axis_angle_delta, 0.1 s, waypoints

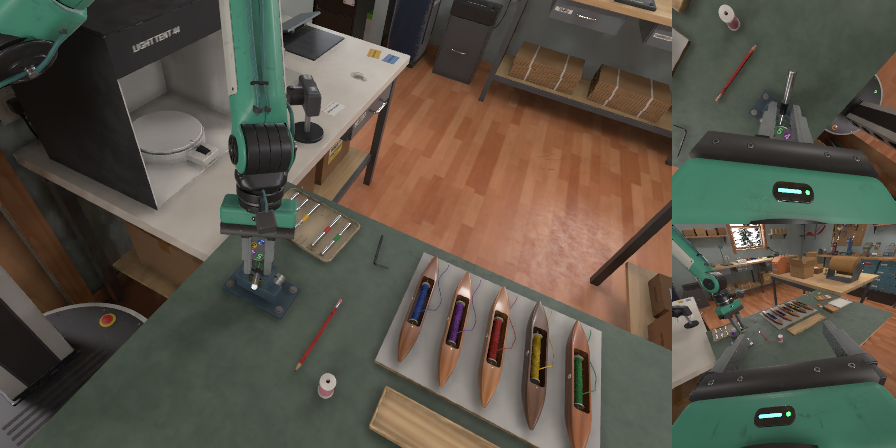R 519 -88 371, 49 85 -17, 87 -48 12, 110. L 493 310 159, 13 -23 -96, -82 -58 3, 21. Camera 766 24 697, -30 61 -73, 83 55 12

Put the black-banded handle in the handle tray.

right position: 0.0 0.1 0.0; rotation: 0.09 -0.99 0.05 0.1
left position: 0.1 -0.1 -0.4; rotation: -0.52 -0.11 0.84 0.6
